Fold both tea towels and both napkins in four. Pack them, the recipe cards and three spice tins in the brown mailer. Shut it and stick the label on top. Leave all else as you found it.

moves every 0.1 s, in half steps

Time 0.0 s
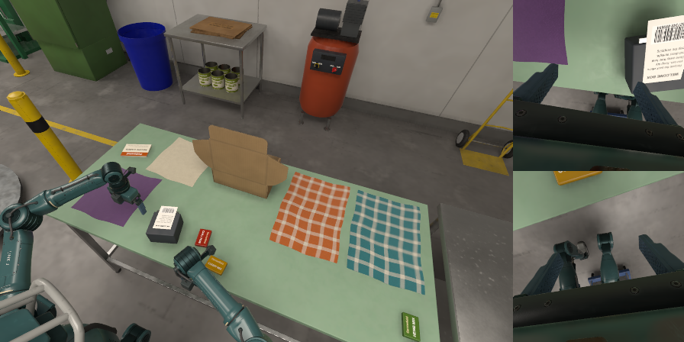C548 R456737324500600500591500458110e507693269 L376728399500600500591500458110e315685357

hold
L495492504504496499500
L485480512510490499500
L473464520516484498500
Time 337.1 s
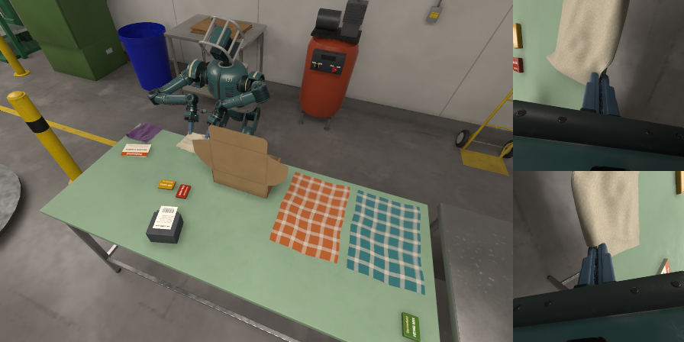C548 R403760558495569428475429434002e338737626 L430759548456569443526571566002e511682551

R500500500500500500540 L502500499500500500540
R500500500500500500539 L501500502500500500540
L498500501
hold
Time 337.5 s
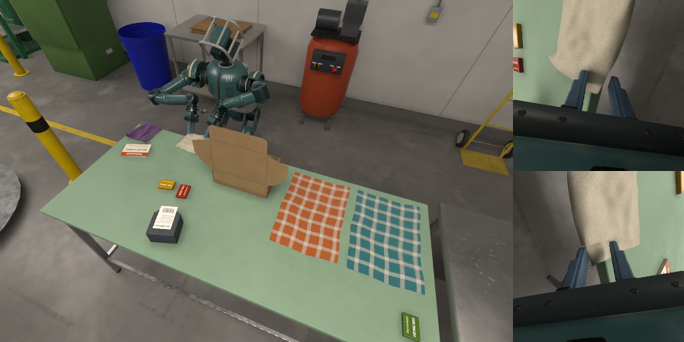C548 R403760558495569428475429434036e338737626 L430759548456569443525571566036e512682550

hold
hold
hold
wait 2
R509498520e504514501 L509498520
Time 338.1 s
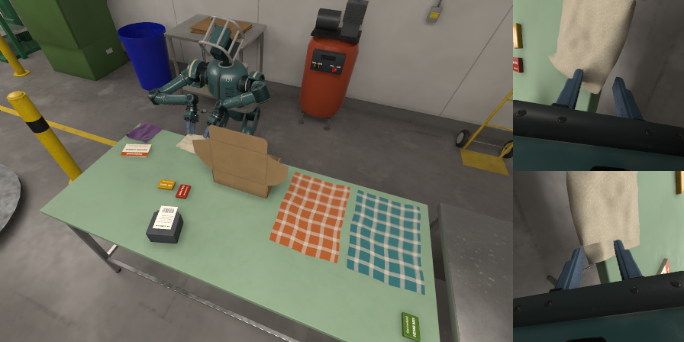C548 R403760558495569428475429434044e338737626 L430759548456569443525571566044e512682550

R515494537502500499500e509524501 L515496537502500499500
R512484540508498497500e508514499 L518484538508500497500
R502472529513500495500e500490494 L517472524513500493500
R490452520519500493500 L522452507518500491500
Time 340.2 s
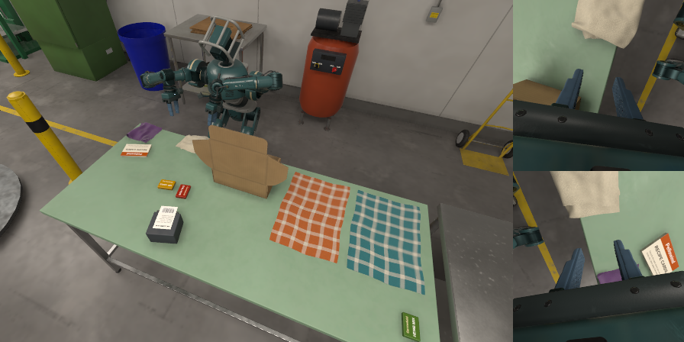C548 R386724559504596471466475410044e336705622 L443723537478596481534526590044e529669560

B500503500
B501504500
B501506500
B501508500
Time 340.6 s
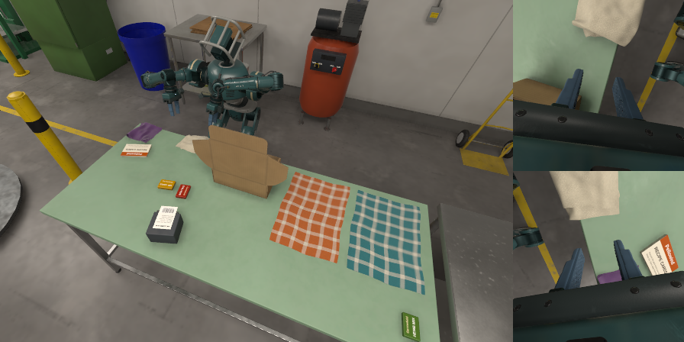C548 R388724558504596471466474410044e337705621 L444723536478596481534526590044e530669560

B501511500
B502512500
B502514500
B502515500
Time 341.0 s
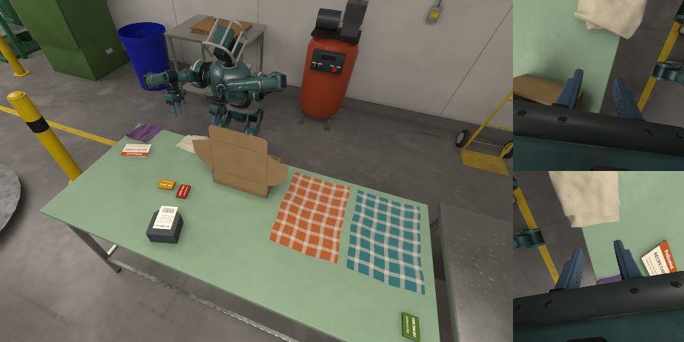C548 R392724555504596471466474410044e342705619 L449723534478596481534526590044e535669557

B502518500
B502519500
B502521500
B503522500
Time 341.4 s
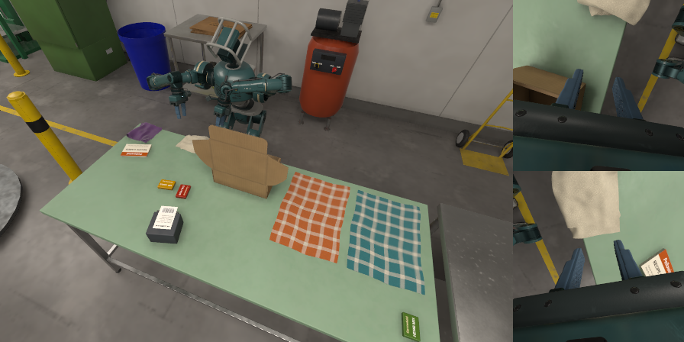C548 R399724552504596471466474410044e349705615 L456723530478596481534526590044e542669554

B503524500
B503526500
B503527500
L500500500 B504528500
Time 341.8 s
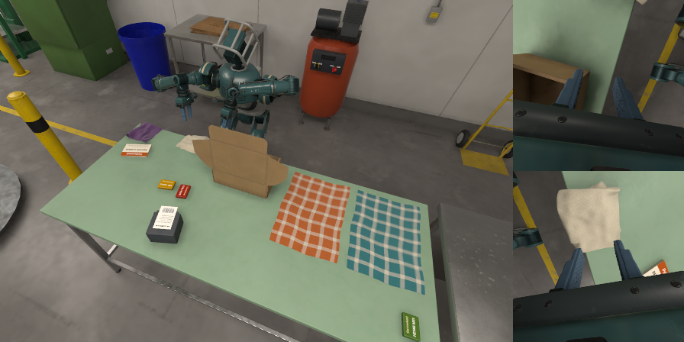C548 R408724547504596471466474410044e358705610 L465723525478596481534526590044e551669549

B504530501
B504532501
B504533500
B504534500
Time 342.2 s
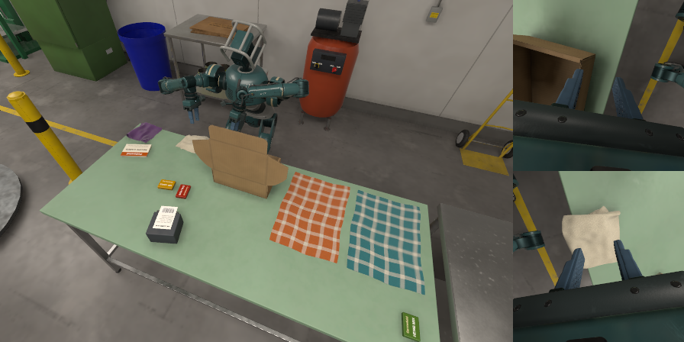C548 R420724541504596471466474410044e370705604 L477723519478596481534526590044e563669543

B504535500
B504536500
B504537500
B505538500
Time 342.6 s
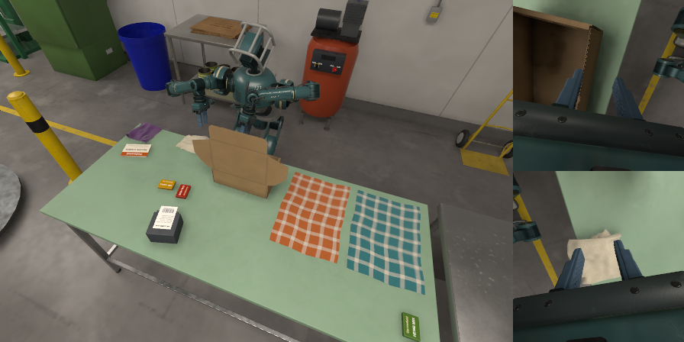C548 R433724534504596471466474410044e383705597 L490723512478596481534526590044e576669536

B505539500
B505540500
B505540500
B505541500
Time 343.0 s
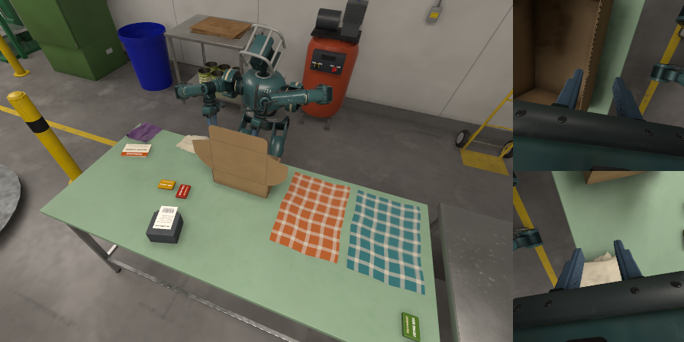C548 R448724526504596471466474410044e398705589 L505723504478596481534526590044e591669528

B505541500
B505542501
B505543501
B505543500
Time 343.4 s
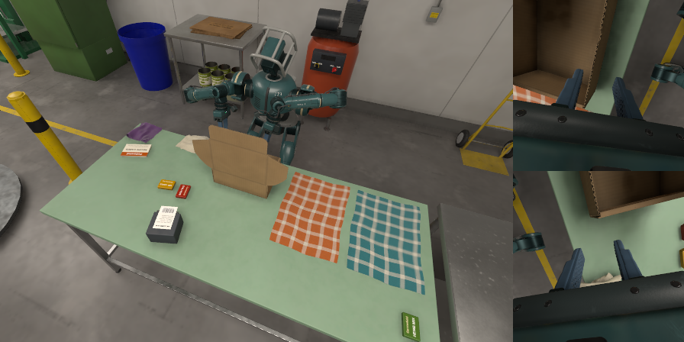C548 R464724518504596471466474409044e413705581 L521723496478596481534526590044e606669520

B505543500
B505543500
B505543500
B505542500
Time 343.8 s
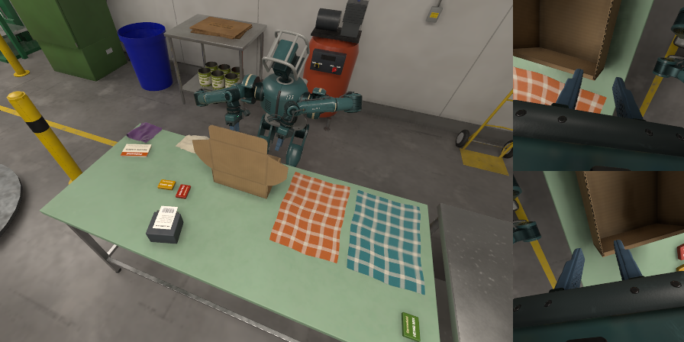C548 R480724509504596471466474410044e429705573 L537723488478596481534526590044e622669512

B505543500
B506543500
B506542500
B505542500
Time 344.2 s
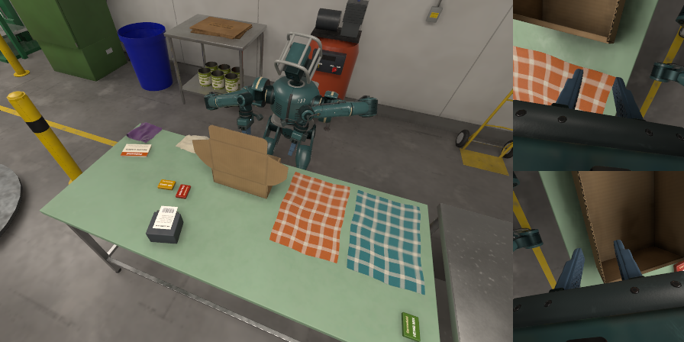C548 R495724501504596471466474410044e445705564 L552723479478596481534526590044e638669503

B505542500
B505541501
B505540501
B504539500
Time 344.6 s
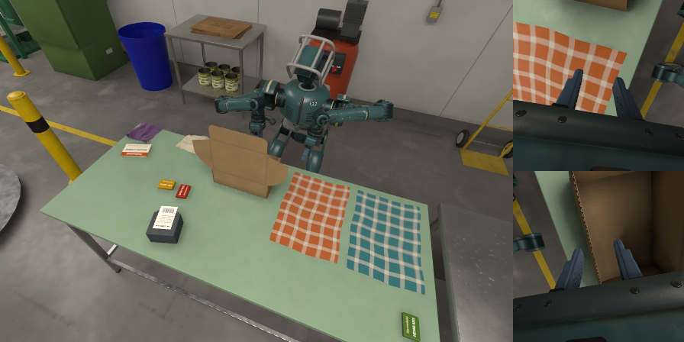C548 R511724493504596471466474409044e460705556 L568723471478596481534526591044e653669495

B504539500
B505538500
B505537500
B505536500
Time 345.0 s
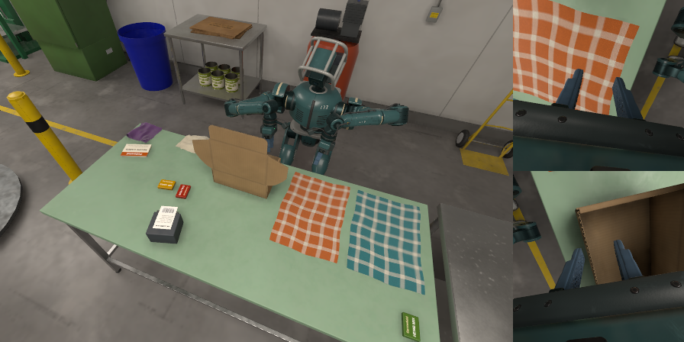C548 R525724486504596471466474409044e474705549 L582723464478596481534526591044e668669488

B504535500
B504533500
B504532500
B504531500
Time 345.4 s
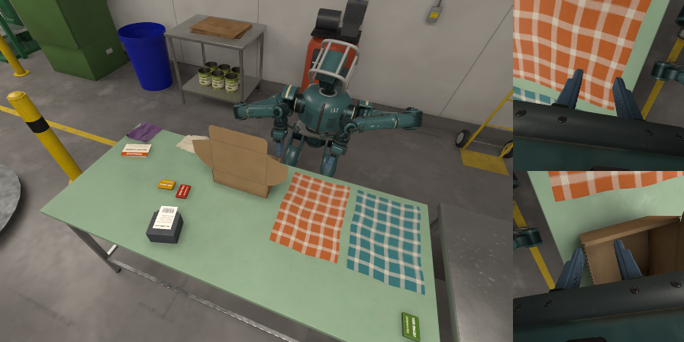C548 R537724479504596471466474409044e487705542 L594723458478596481534526591044e680669481

B503530500
B503529500
B503527500
B503526500
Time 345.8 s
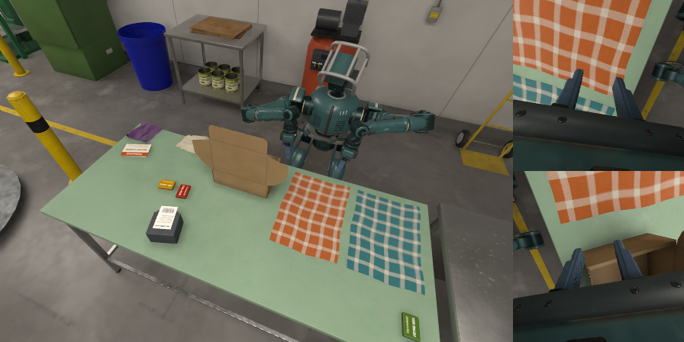C548 R548724474504596471466474409044e498705536 L605723452478596481534526591044e691669476

B503524501
B503522501
B503520500
B502519500
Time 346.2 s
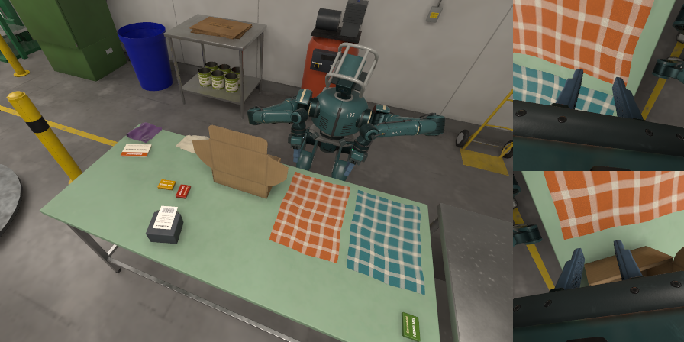C548 R557724469504596471466474409044e506705532 L614723448478596481534526591044e699669472

B502517500
B502515500
B502513500
B501512500
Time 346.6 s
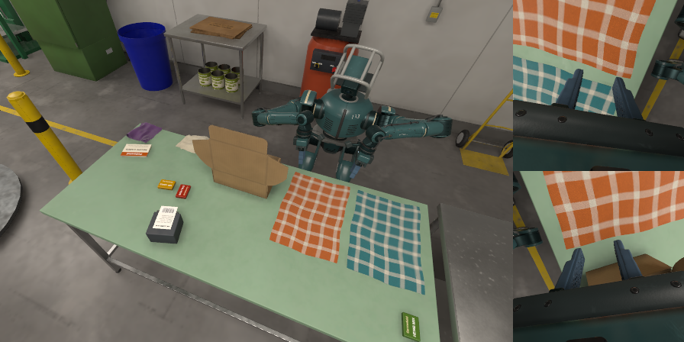C548 R562724466504596471466474409044e512705529 L619723444478596481534526591044e705669468

B501510500
B501508500
B501506500
B500504500
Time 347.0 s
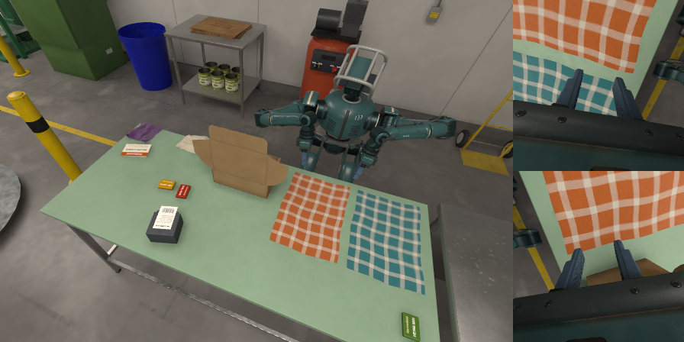C548 R566724464504596471466474409044e515705527 L623723443478596481534526591044e708669467

hold
hold
hold
hold
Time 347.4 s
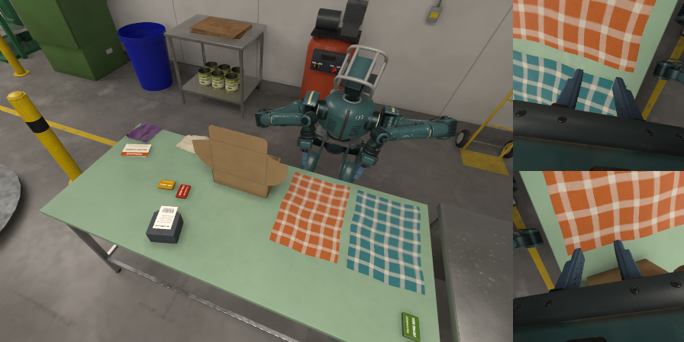C548 R566724464504596471466474409044e515705527 L623723443478596481534526591044e709669467

hold
R502500495503486501500e502490499 L499502496502500499500
R505500490504470505500e505480496 L495502491506500498500
R508500487505464507500e507484491 L494504489508500497500
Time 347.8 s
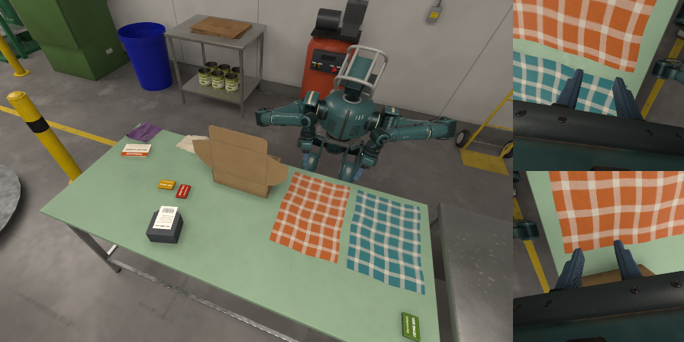C548 R567724463506596474479476405044e516703527 L622723442479596483534523591044e708670466

R507502485505464507500e510494486 L494504489506500498500
R508502487505464507500e514498480 L496504489506500498500
R506500487505464507500e513496483 L496504489506500498500
R506500487505464507500e513494483 L494502489506500498500
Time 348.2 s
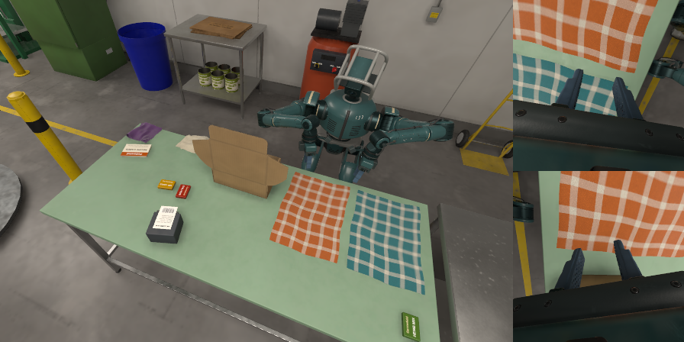C548 R568725460507598479506479402044e518702523 L622724439480597487534519592044e705671465

R504502486506464506500e511490488 L494502489506500498500
R505502485506464506500e511482490 L494504489506500498500
R505500485504464505500e514482486 L496506489508502497500
R506500487504464505500e512490487 L496502489506500498500
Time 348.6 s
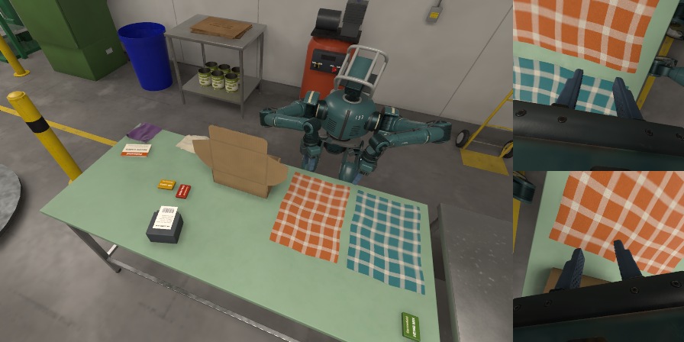C548 R569725457508599485532483407044e521699521 L621725437482598492535514593044e702672463

R506502487505464507500e514486486 L494502489506500498500
R506500487505464507500e515480488 L494504489505500496500
R505500485505464507500e518480485 L494504489505500496500
R504502486505464507500e519486483 L496504489506500498500
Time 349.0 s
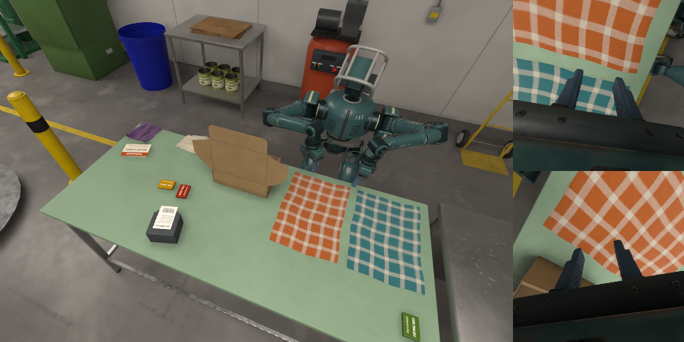C548 R570725454506599491555489418044e524695518 L619726435484599496535510593044e699673462

R505500485505464507500e518488485 L496502489506500498500
R504500488506464506500e521478486 L496504489508500497500
R504500488504464505500 L494504489508500497500
R504500486504464505500 L494504489506500498500
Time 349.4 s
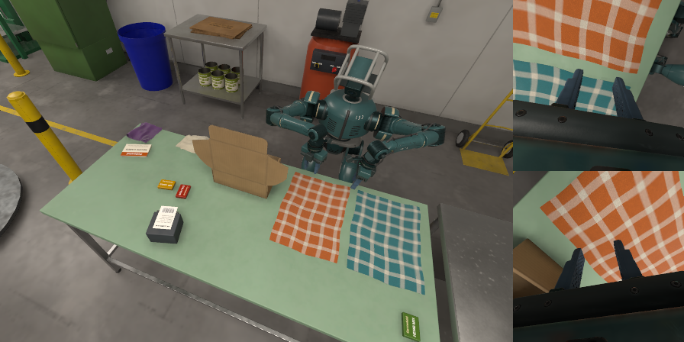C548 R571725452504600496576494435044e528692515 L619726433486599501535504593044e696674461

R505502485505464507500e522488484 L494502489506500498500
R505502485505464507500e523478488 L494502489506500498500
R504500486505466507500e523480488 L497502491506500498500
R501500491503478503500 L498502494
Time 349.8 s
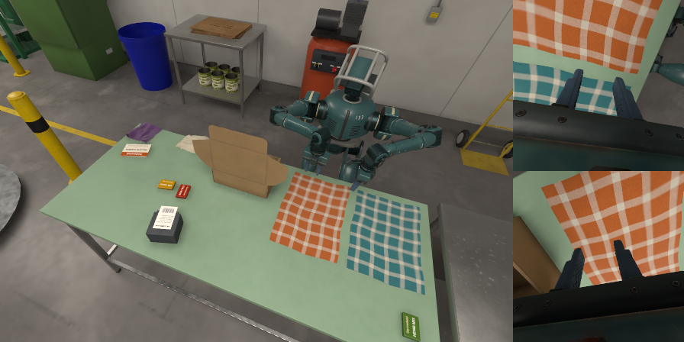C548 R572726449500600500589500455044e533689512 L618727431487599505535500594044e693676460

hold
hold
hold
R499500498501492502500 L499500498
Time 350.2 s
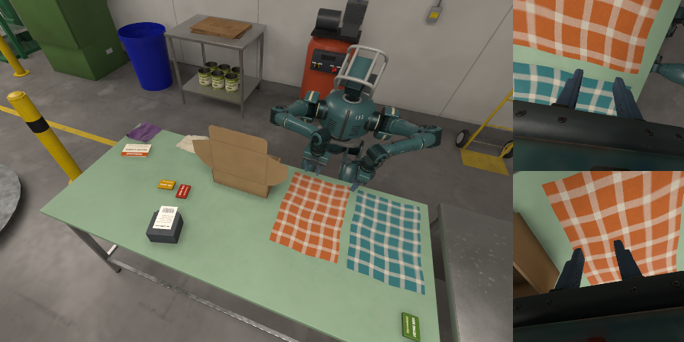C548 R572726449500600500590500457044e534689511 L618727430487599505535500594044e692676460

R498500494503484501500e509494495 L499500496
R495502491504474501500e513484495 L498502494
R492502488507468502500 L497502492
R493502486507464502500 L497502491
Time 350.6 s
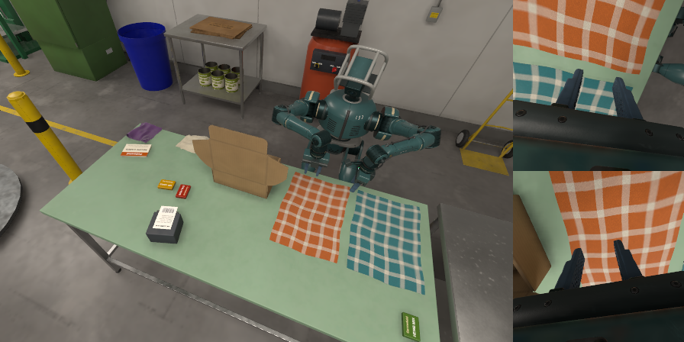C548 R571726447499600504597502475044e536687510 L617727429487599505535500593044e692676459

R493504486507464502500 L497502491
R491506486507464502500e519494489 L494504489
R490506484507464502500e522488490 L493506487
R490506484507464502500e522492490 L493508486
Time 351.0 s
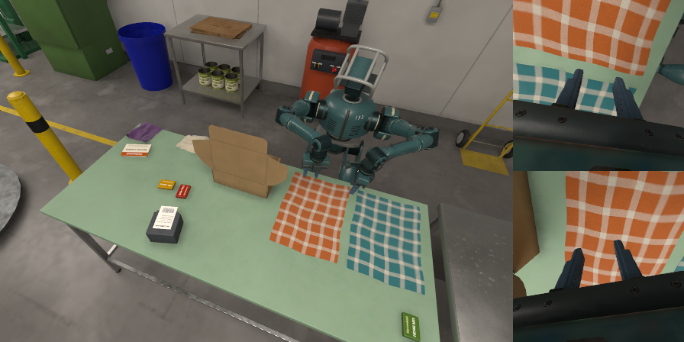C548 R569727444496600509600504502044e541686507 L616728427487599505535500594044e690677459

R490508484507464502500 L493508486
R488510483505462502500 L493508486
R488510483505464502500 L492508484
R489510481507464502500 L491508482
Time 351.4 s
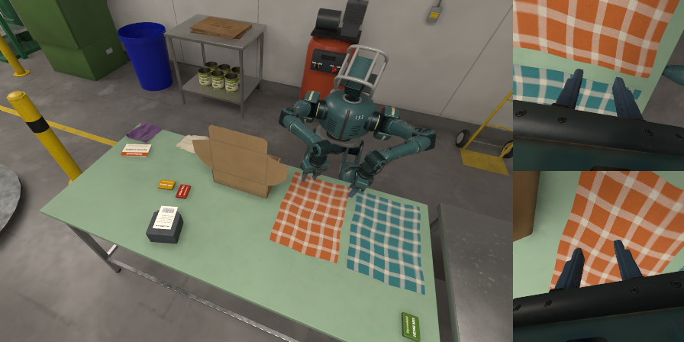C548 R567729441492599512596504528044e545687504 L614730423487599505535500594044e687679458

R489510481507464502500 L491510482
R489512481507462502500 L491512482
R487514481507464502500 L491512480
R486516479507464502500 L489512481
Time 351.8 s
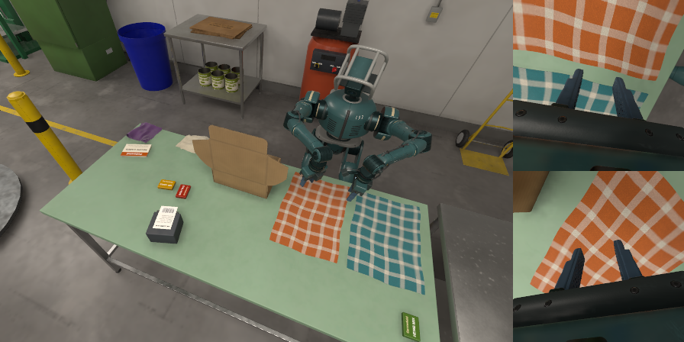C548 R565732437488598515585503552044e551689501 L613732419487599505535500594044e683681457

R486516479505464502500 L491514480
R486514479505464502500 L491514480
R484516480507464502500 L488514479
R482518479506464504500 L487516475
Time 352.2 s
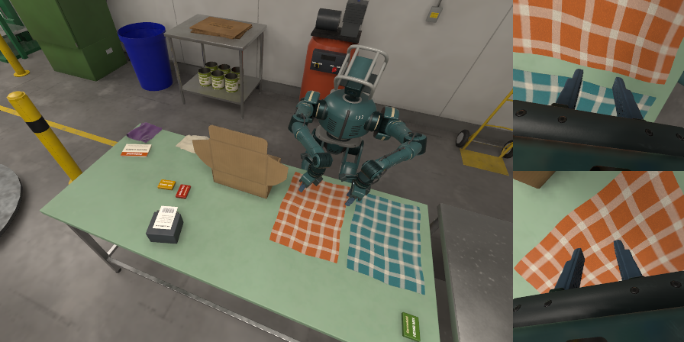C548 R562735433483597516569500572044e557691498 L611735415487599505535500594044e679684456

R478522478505464507500 L486520473
R465526478505464507500 L485528469e464520500
R455536482505464507500 L482536468e458526500
R449544488505464507500 L484546467e460532499
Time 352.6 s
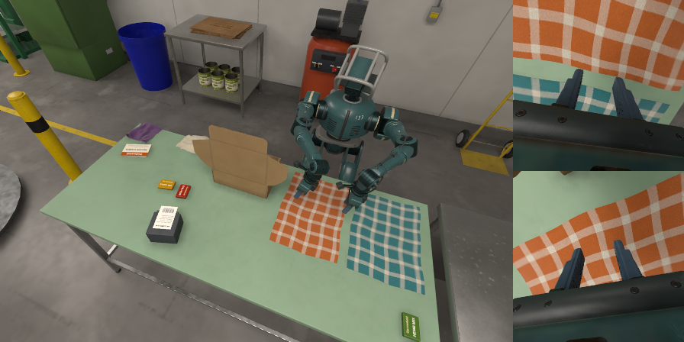C548 R554741429474596514548500588044e560695496 L608742409487599505535500594044e671689456

R451552494505466509500 L486552473
R460558499502478506500 L488558485
R470562504 L490562495
R477558506500498500500 L491556499
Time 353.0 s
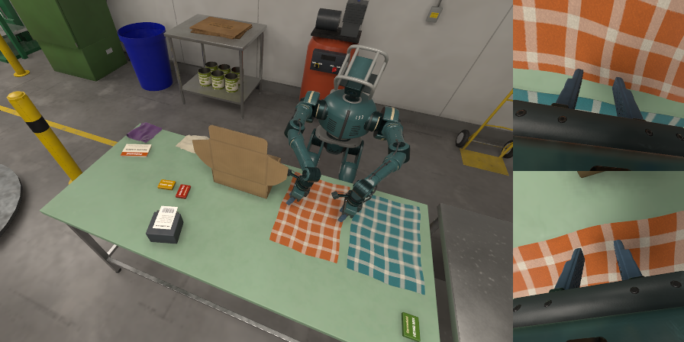C548 R546754429470595511536500593044e553700497 L605754406487599505535500594044e667696455

R487546505 L494544500
R493526505 L496524501
L499510503
R500500500
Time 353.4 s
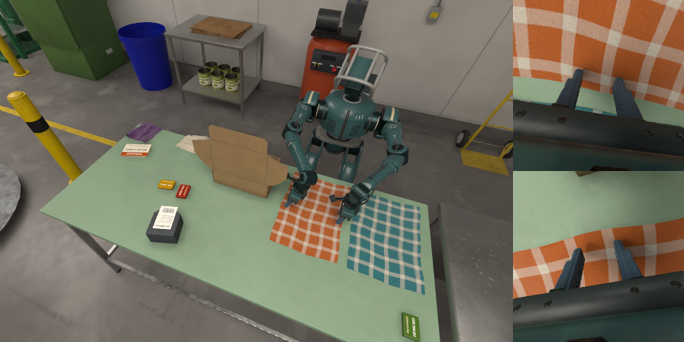C548 R545758429470595512535500594044e551702498 L605758406487599505535500594044e666699455

hold
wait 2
R500504500 L500502500
R498506501 L500506500
R496508501 L500508500
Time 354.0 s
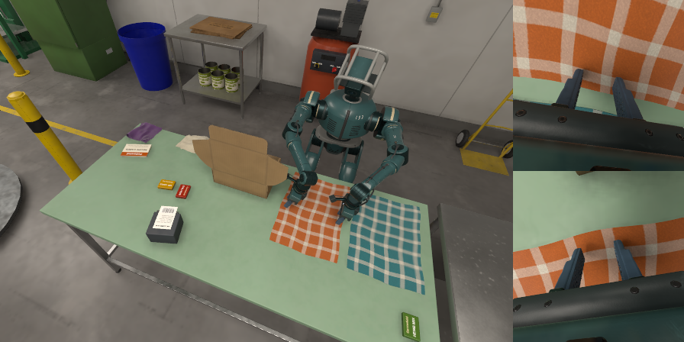C548 R545759429470595512535500594044e551703498 L605759406487599505535500594044e666699455

R496508501 L498508501
R498508501 L498508501
R498506501 L498508501
R498506501 L500508500
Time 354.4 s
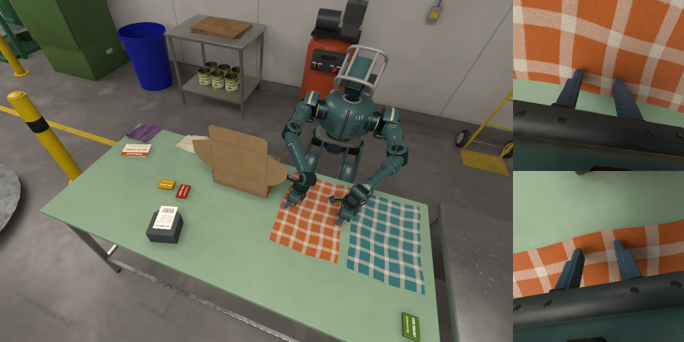C548 R544760430470595512535500594044e550703498 L604761406487599505535500594044e666700455

R496508501 L498510501
R496508501 L498510501
R498506501 L498510501
R498508501
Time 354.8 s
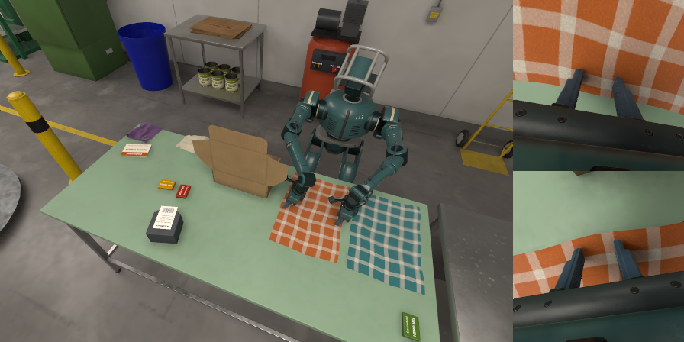C548 R544762430470595511535500594044e550704498 L604761406487599504535501594044e666701455

R497508499
R496508499
R497510499
hold
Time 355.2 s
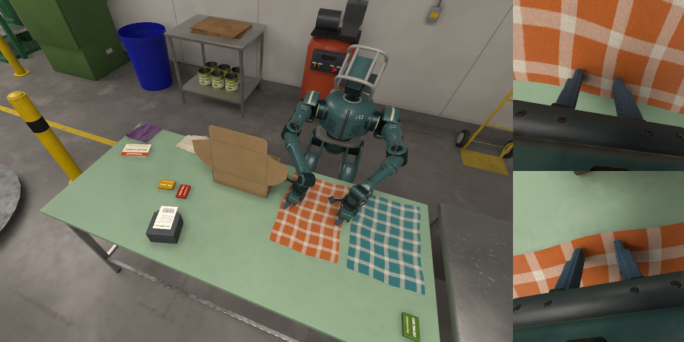C548 R544762430470595512535500593044e549704498 L604761406487599504535501594044e666701455

hold
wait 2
R498508501502502499500 L500510500502502499500
hold
hold
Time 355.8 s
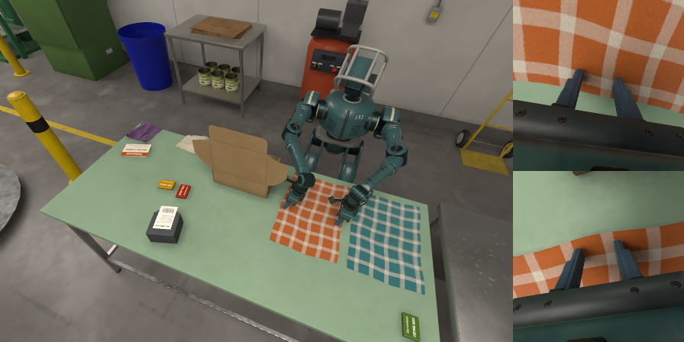C548 R544762430470595512536499593044e550705498 L604761406487599504536500593044e666701455

hold
R497508499500500500493 L498512501502500499493
R497510499
L501510502
L501510502
